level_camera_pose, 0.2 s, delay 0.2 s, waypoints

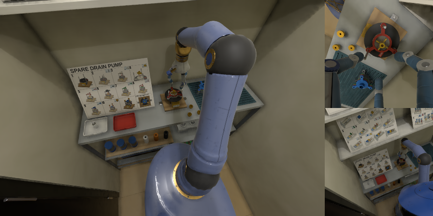R 95 509 549, 1 100 0, -28 0 96, 68, tips 0 -42 146, 36 21 146, -37 21 146. Base. Head -11 55. Camera 675, 0 82 58, 100 0 0
R524627387501600500472500596068t500500500i500500500m500500500 B500500500 E500500

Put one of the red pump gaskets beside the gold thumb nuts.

R518638385500600500474500596069
